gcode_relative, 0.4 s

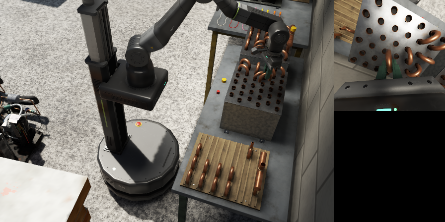R 666 99 283, 0 0 -100, -49 87 0, 14. Base. Camera 602 -1128 1254, -23 64 -73, 94 33 0

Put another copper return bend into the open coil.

G91 G1 X16.5 Y37.0 Z-23.6 A0.0 B0.4 C-0.2 S0.0
